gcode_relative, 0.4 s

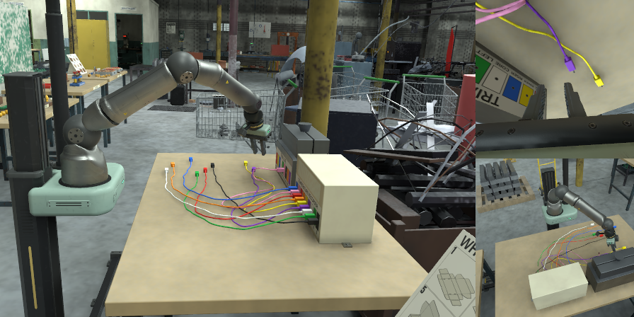R 659 280 96, 22 31 -92, -81 58 0, 28. Base. Camera 408 -1395 533, 9 96 -27, 100 -9 3

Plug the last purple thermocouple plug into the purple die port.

G91 G1 X-12.5 Y28.4 Z-23.3 A-0.1 B-0.1 C11.5 S27.7
